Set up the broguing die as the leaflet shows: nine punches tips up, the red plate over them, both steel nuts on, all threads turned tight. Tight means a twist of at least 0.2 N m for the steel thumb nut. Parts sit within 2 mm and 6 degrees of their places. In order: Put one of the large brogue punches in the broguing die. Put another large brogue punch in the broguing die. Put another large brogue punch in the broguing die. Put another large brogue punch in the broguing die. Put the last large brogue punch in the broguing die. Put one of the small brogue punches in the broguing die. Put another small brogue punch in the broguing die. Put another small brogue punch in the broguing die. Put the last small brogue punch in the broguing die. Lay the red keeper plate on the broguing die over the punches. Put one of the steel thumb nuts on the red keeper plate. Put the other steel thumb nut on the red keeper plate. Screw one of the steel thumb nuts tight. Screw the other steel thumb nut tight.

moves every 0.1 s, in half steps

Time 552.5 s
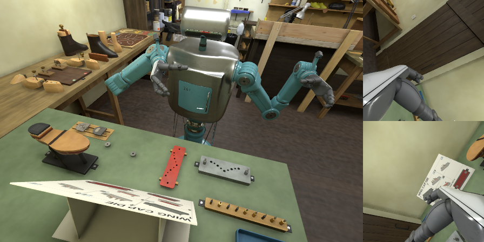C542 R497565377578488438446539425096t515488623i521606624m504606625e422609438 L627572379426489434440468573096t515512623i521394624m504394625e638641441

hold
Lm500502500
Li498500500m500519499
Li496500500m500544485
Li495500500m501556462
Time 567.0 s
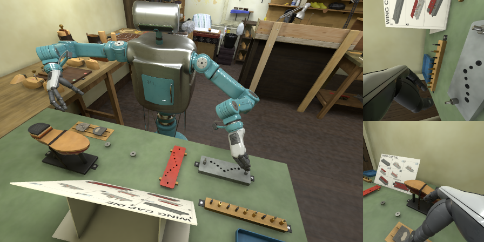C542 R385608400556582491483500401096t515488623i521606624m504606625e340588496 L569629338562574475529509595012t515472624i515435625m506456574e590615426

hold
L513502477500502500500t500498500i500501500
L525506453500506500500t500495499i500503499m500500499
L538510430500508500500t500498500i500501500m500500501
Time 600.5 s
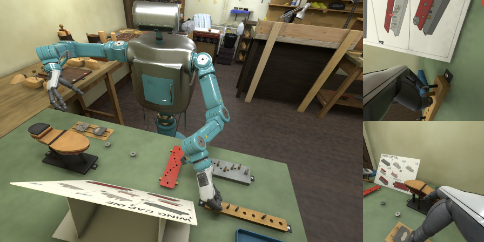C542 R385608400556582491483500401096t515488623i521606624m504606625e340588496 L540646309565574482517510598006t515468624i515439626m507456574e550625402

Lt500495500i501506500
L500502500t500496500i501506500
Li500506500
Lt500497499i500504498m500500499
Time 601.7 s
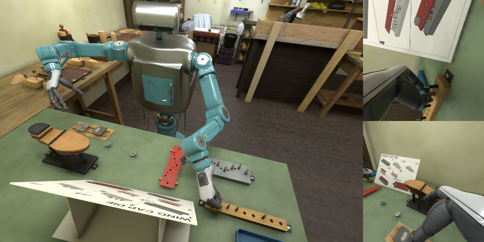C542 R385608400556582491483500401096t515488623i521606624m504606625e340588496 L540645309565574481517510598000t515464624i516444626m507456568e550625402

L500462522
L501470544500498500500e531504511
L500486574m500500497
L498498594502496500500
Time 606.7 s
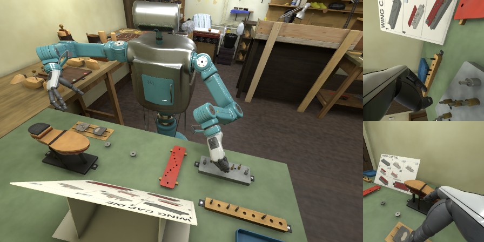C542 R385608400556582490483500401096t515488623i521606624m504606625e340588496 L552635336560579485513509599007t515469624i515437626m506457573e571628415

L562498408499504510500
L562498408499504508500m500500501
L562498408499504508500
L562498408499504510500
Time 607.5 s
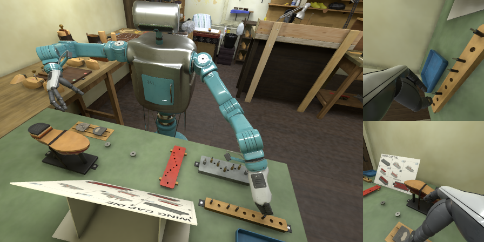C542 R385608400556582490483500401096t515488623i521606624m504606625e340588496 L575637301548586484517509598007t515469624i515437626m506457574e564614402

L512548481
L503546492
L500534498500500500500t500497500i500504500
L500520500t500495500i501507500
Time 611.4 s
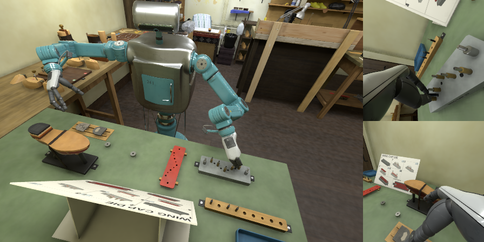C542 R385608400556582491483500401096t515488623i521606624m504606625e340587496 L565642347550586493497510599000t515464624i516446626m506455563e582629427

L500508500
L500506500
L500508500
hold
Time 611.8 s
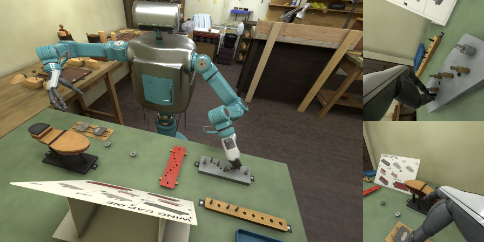C542 R385608400556582491483500401096t515488623i521606624m504606625e340587496 L565644347550586493497510599000t515464624i516446626m506455563e582630427

hold
Lt502491497
hold
hold
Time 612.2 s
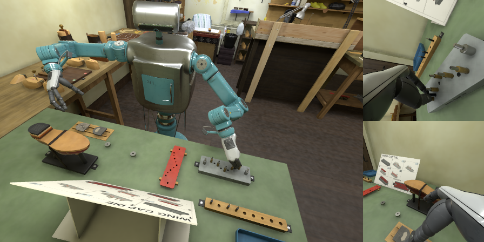C542 R385608400556582491483500401096t515488623i521606624m504606625e340587496 L565644347550586493497510599000t515463624i516446626m506455563e582630427

L500506500
L500512500
L500512500
L500508500t501494498i501506498
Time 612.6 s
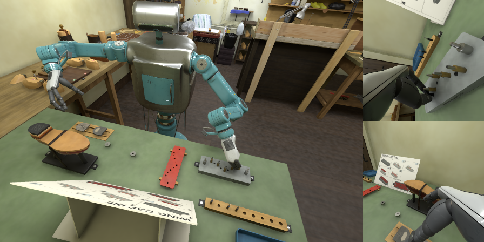C542 R385608400556582491483500401096t515488623i521606624m504606625e340587496 L565646347550586493497510599000t515463624i516446626m506455563e582630428

L498506500t500498499i500502499
Lt500501500i500499500
L500500500t500501500i500499500
L500494500t500502500i500498500
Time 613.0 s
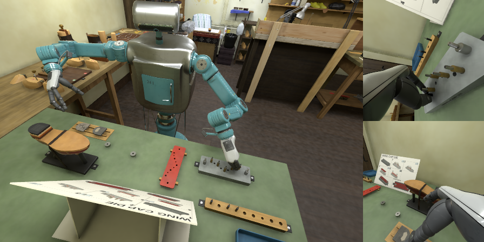C542 R385608400556582491483500401096t515488623i521606624m504606625e340587496 L565646347550586493497510599000t515465624i516445626m506455563e582630428

L500476500t500502500i499498500
L500460498t500505500i499493500m500500502
L497452488m500500504
L493456473t500502500m500501504
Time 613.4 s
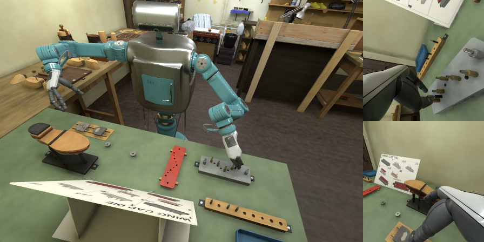C542 R385608400556582490483500401096t515488623i521606624m504606625e340587496 L564638345550586493497510599007t515470624i515439626m506455566e581628425

L488470446500506500500m500501507
L482482424500512500500
L478492407500516500500m500499504
L477496399500516500500m500500502
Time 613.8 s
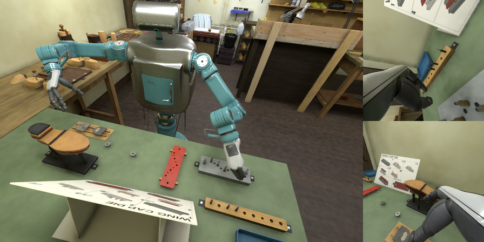C542 R385608400556582490483500401096t515488623i521606624m504606625e340587496 L560635328550586490505509599008t515469624i515438626m506456572e574625415

L475500397498516500500m500500502
L477502399498516500500
L480510411498514500500m500500502
L484520430498512500500
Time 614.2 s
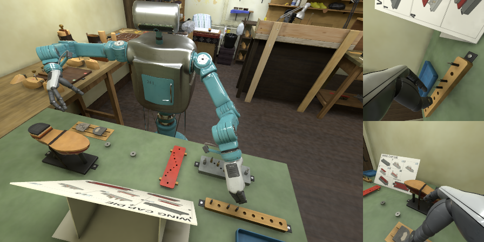C542 R385608400556582490483500401096t515488623i521606624m504606625e340587496 L556636309548586485514509599007t515469624i515438626m506456574e562620404

L490538459
L496548481
L499548494
L500536498t500497500i500504500
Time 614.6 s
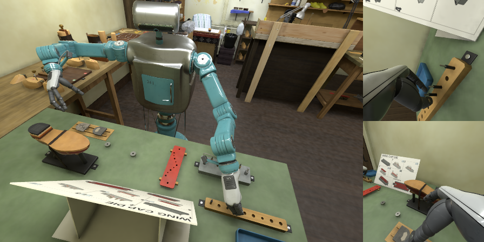C542 R385608400556582491483500401096t515488623i521606624m504606625e340587496 L555645305548586484516509598007t515469624i515438626m506456574e558621403

L500520500t500495500i500506500
L500508500i501506500
Lt500496500i501507500
Lt500496500i501506500
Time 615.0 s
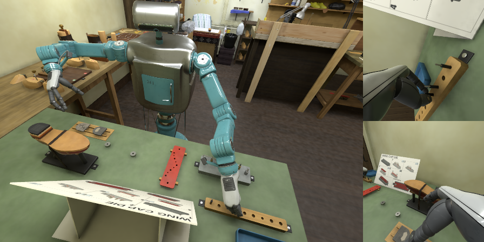C542 R385608400556582490483500401096t515488623i521606624m504606625e340587496 L555646305548586483517510598000t515465624i516444626m506456574e558622403

Lt500496500i501506499
Lt501498499
Lt501494498i501508497m500500498
Lt501490496i501507497m500500497
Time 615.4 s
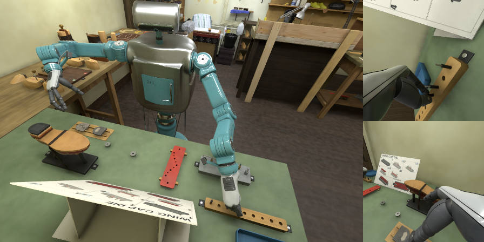C542 R384608400556582491483500401096t515488623i521606624m504606625e340587496 L555646305548586483517510598000t515466625i517449625m506456573e558622403

Li501505498
Lt501490497m500500497
Lm500500497
L500492500
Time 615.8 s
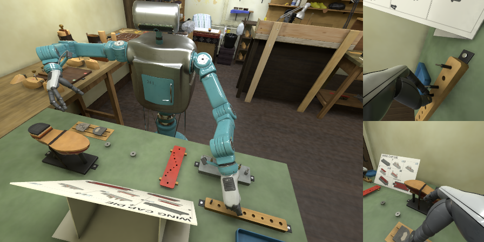C542 R385608400556582491483500401096t515488623i521606624m504606625e340587496 L555646305548586483517510598000t515466625i517449625m506456569e558622403

L500476500m500500497
L501462510
L501460526500496500500m500500497
L502470553500492500500e536508520
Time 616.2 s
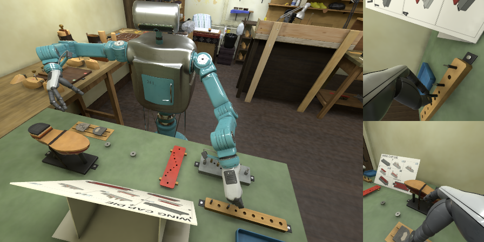C542 R385608400556582491483500401096t515488623i521606624m504606625e340587496 L555639308548586484515510598000t515466625i517449625m506456566e560621403

L503486583500488500500t502490497i500504498m500500497
L505498603500486500500
L504500609502484500500
L504500607502484500500m500499498
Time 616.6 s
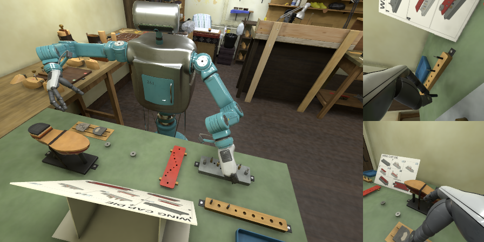C542 R385608400557582490483500401096t515488623i521606624m504606625e340588496 L556638329550586489505510599000t515466625i517449625m506456564e570626413

L505500603502484500500
L505508583502488500500
L502518551502492500500
L500518522
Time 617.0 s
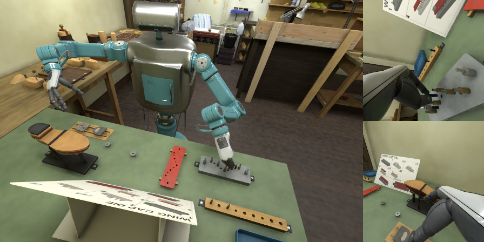C542 R385608400557582490483500401096t515488623i521606624m504606625e340588496 L557640344550586492498510599000t515466625i517449625m506455563e576630421

L499510506
hold
hold
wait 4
L500504500
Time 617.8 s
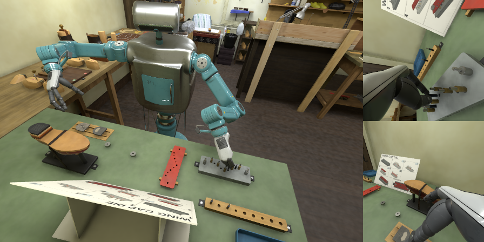C542 R385608400556582490483500401096t515488623i521606624m504606625e340588496 L556641344550586493498509600000t515466625i517449625m506455563e576630421

L500508498
L500510498
L500510498
L500510500t503490497i501503498
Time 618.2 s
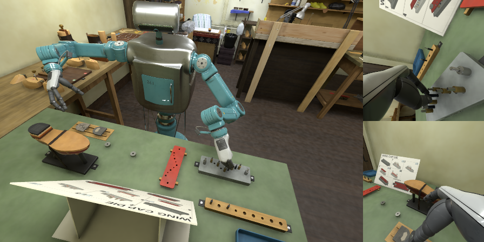C542 R385608400556582491483500401096t515488623i521606624m504606625e340588496 L557643344550586493498509600000t515466625i517449625m506455563e576631422

L500508500
hold
hold
hold
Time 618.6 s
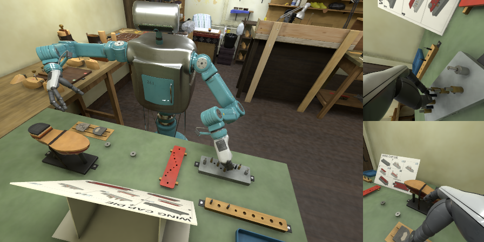C542 R385608400556582491483500401096t515488623i521606624m504606625e340588496 L557644344550586493498509600000t516466625i517449625m506455563e576631422

L500506500
L500512500
L500512500
L500508500t501492498i500502499
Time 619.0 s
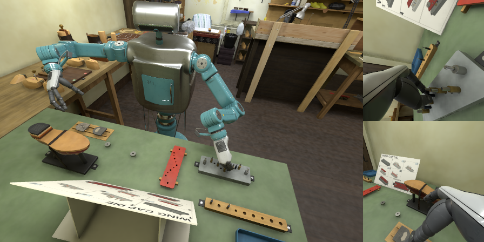C542 R385608400556582491483500401096t515488623i521606624m504606625e340588496 L557646344550586493498509600000t516466625i517449625m506455563e576632423

L500506500t500497499i500501500
Lt500501500i500499500
Lt500501500i500499501
L500494500t501502500i500498501
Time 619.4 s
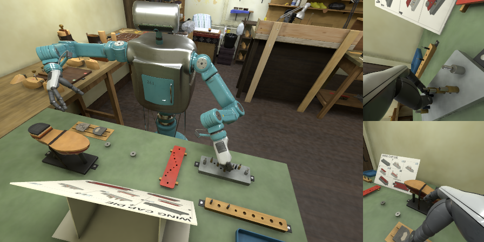C542 R385608400556582490483500401096t515488623i521606624m504606625e340588496 L557646344550586493498509600001t515468625i517448626m506455563e576632423

L500476500t501502500i500497501
L498458498t500505500i499493501m500501502
L495452487t499506500i498488500m500501506
L495458475500504500500t499503500i498489500m500502507
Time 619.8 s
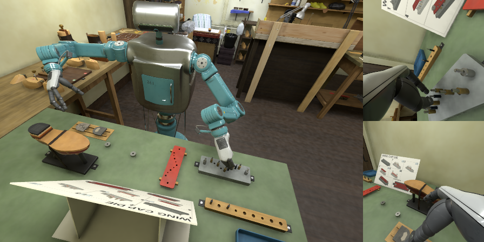C542 R385608400556582490483500401096t515488623i521606624m504606625e340588496 L556639343550586493498509600008t516472625i516443627m506456565e575630420

L492472465500516500500t500499500i499494499m500501507
L491484457500528500500t500496500i500499499m500502504
L488492444498534500500i500501499m500500503
L485494432498538500500m500500502
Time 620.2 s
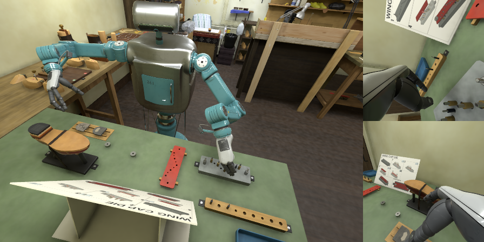C542 R385608400556582490483500401096t515488623i521606624m504606625e340588496 L554635334548586484515509598008t515470625i516438626m507458572e574627416

L482498426500540500500
L482500424500538500500m500499502
L484502428498538500500
L485504434498538502500
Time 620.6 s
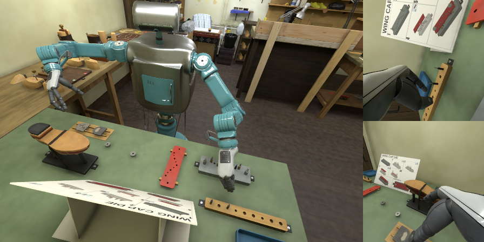C542 R385608400556582490483500401096t515488623i521606624m504606625e340588496 L550635318543586472541509591007t515470625i515437625m507457574e571623411

L488510444500532502500
L491518457500524500500
L493534471498514500500
L496548483
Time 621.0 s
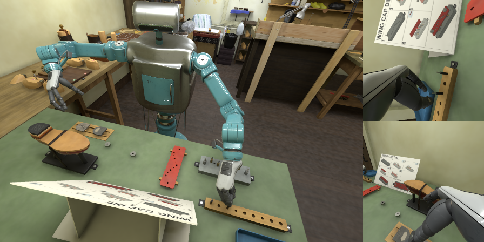C542 R384608400556582490483500401096t515488623i521606624m504606625e340588496 L548638308537586465556510582008t515470625i515437625m507456574e568621407

L499548494
L500536498500500500500t500496500i500503500
L500520500t500494500i501505500
L500510500t500494500
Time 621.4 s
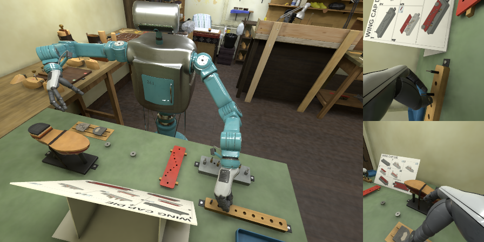C542 R385608400556582490483500401096t515488623i521606624m504606625e340588496 L548646307536586464557510582004t515467625i516440626m507456574e567624408

Lt500494500i501505500
Lt500494499i500505500
Lt500494499i500505500
Lt500496499i500503499
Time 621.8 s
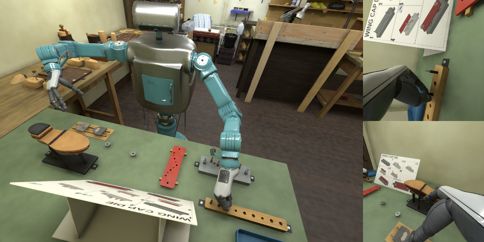C542 R385608400556582490483500401096t515488623i521606624m504606625e340588496 L548647307536586464557510582000t515462625i516443626m507456574e567624409

Lt500493497i501507497m500500498
Lt501492497i502508496m500500497
Lt501490497i502509497
Lm500500497
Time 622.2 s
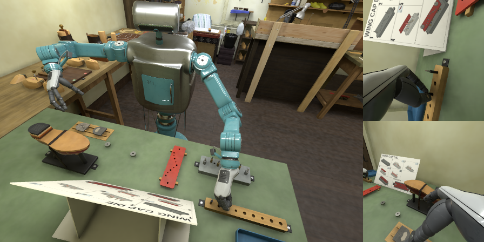C542 R385608400556582491483500401096t515488623i521606624m504606625e340588496 L548647307536586464557510582000t515462624i517444625m507456572e567624409

Lm500500497
L500490500m500500497
L500474500
L500460504m500500497
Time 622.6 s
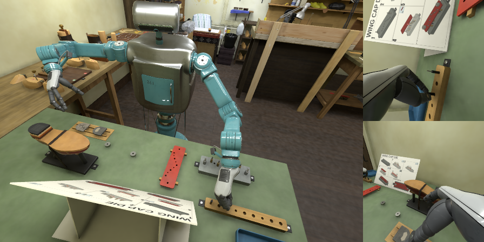C542 R385608400556582491483500401096t515488623i521606624m504606625e340588496 L548644307536586464557510582000t515461625i517444626m507456568e567623408

L499454510
L496462532500506500500
L495480564500514500500m500500497
L496496592502520500500
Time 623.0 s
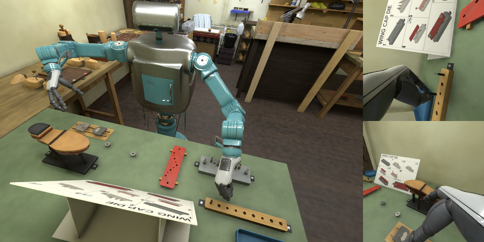C542 R384608399557582491483500401096t515488623i521606624m504606625e340588496 L547637314535586462560510579000t515461625i517444626m507456566e572622411

L495500604502522500500
L498502606502520500500m500499498
L504502605500516500500
L512504596500510500500
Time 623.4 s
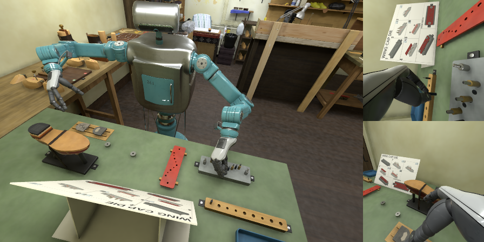C542 R384608400557582491483500401096t515488623i521606624m504606625e340588496 L547637335530586458571510570000t515461625i517444626m507455563e588622427

L517506580502506500500
L514514554
L507524525
L501526506
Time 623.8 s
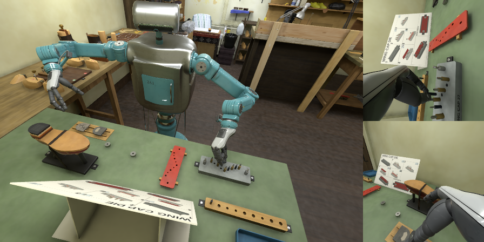C542 R385608400557582490483500401096t515488623i521606624m504606625e340588496 L549640347528586458573510568000t515461625i517444626m507455563e595619438

hold
hold
hold
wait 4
L502504500
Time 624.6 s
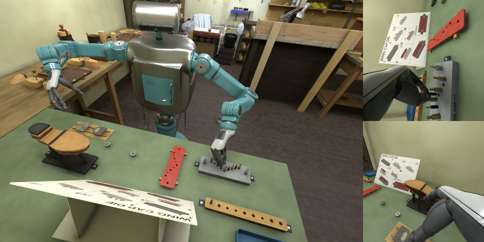C542 R385608400556582490483500401096t515488623i521606624m504606625e340588496 L549641347528586458573509568000t515461625i517444626m507455563e595619438

L504508500
L504510500
L500510500
L500508500
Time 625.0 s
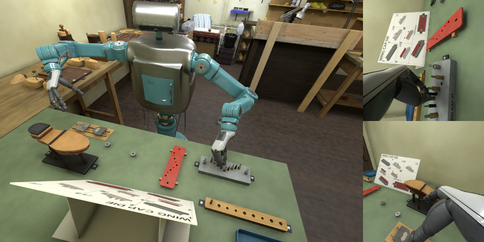C542 R385608400556582490483500401096t515488623i521606624m504606625e340588496 L550643347529586458573509568000t515461625i517444626m507455563e595620439

L500508500
hold
hold
hold
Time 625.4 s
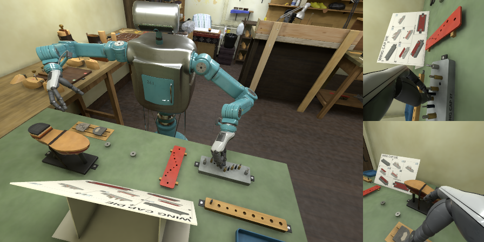C542 R385608400556582491483500401096t515488623i521606624m504606625e340588496 L550644347528586458573509568000t515461625i517444626m507455563e595621439

L500506500t502492498i501510497
L500512500
L500512500
L500508500t501493498i501507498
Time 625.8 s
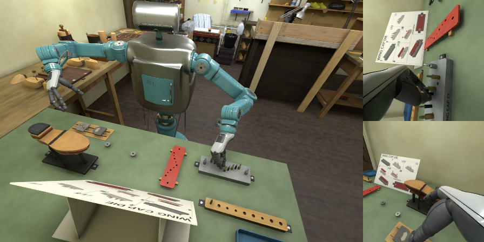C542 R385608400556582491483500401096t515488623i521606624m504606625e340588496 L550646347529586458572509568000t516462625i516444626m507455563e595621440

L500506500t500497499i500502499
Lt499500500i500499500
L500500500t500501500i500498500
L500494500t500502500i500498500
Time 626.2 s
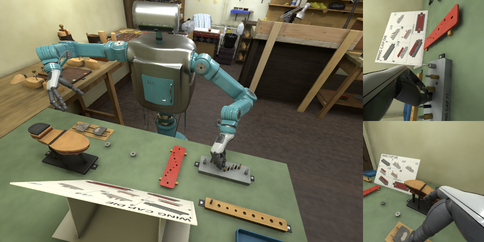C542 R385608400556582490483500401096t515488623i521606624m504606625e340588496 L550647347529586458573509568000t516463625i516442626m507455563e595622440

L500478500t500503500i500498500
L498460498t500506499i499495499m500500502
L495454489
L490456477500498500500m500501507
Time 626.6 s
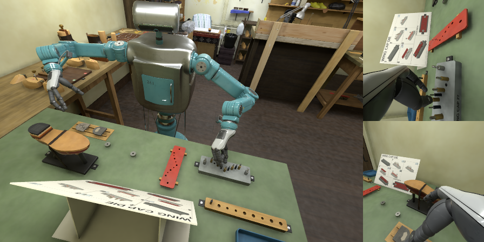C542 R385608400556582490483500401096t515488623i521606624m504606625e340588496 L549639346529586458572509568006t516468624i516438625m507455564e595619437

L481470454500490500500m500501504
L469482432500482502500m500501507
L461490415500478502500i500501500m499500505
L456494407500478500500m499500505
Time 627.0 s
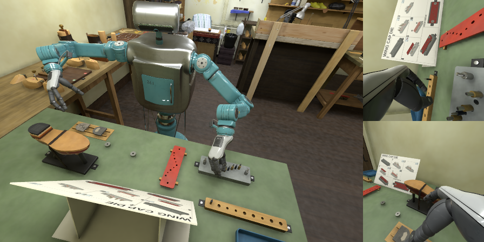C542 R385608400556582491483500401096t515488623i521606624m504606625e340588496 L543635331533587462563510577007t516469624i516437625m506457572e585622423

L454498404498476500500
L456502409498476500500m500500502
L462510423498482500500
L472522441498488498500
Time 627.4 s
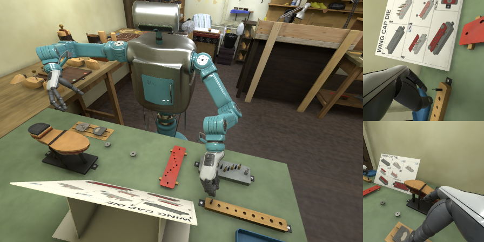C542 R384608400556582491483500401096t515488623i521606624m504606625e340588496 L535636314538586467551509585007t516469624i516438625m506457574e566623407

L484538466
L494548485498498500500
L500546496
L502534500t500498500i500502500
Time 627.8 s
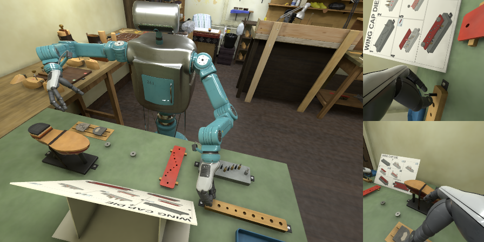C542 R385608400556582491483500401096t515488623i521606624m504606625e340588496 L533645311539586468550510586007t516469624i516438625m506457574e561625406

L500520500t499496500i500504500
L500508500
Lt499496500i500504500
Lt500496500i500504500
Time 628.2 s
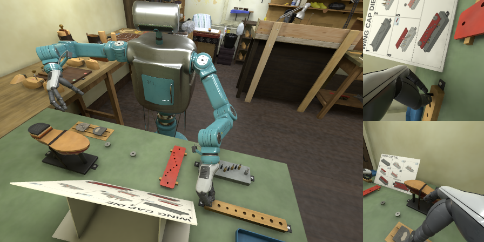C542 R385608400556582490483500401096t515488623i521606624m504606625e340588496 L533647311539586467550510586000t515465624i516442625m506457574e561626407

Lt500496500i500504500
Lt500496500i500504500
Lt500498499i500502499
Lt501495498i501506498m500500498
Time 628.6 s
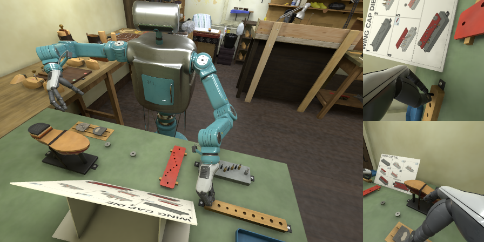C542 R385608400556582490483500401096t515488623i521606624m504606625e340588496 L533646311539586467550510586000t515463624i516444626m506457574e561626407

Lt501493497i501507497m500500497
hold
Lt501493498i501507498m500500497
L500492500m500500497
